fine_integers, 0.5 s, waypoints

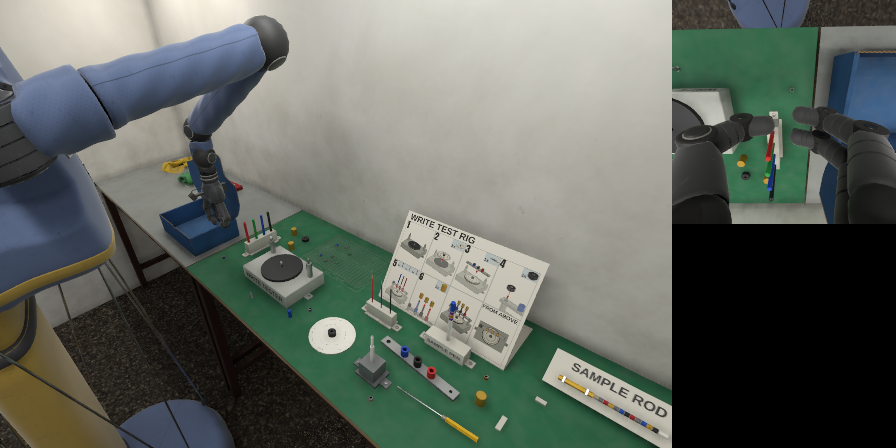R 504 174 960, -1 -1 -100, -7 100 -1, 19, tips 0 -23 158, 15 19 160, -15 19 160. Base. Camera 183 -1046 1653, 48 70 -52, 80 -59 -5
50376,17449,95976,1058,-31302,148,1903,0,-2280,15795,1517,1874,15991,-1517,1874,15991,0,0,0

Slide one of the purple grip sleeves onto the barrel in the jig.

49252,19186,83396,1155,-31377,-14,1873,0,-2128,15853,1517,2039,16003,-1517,2038,16003,3,-2,0
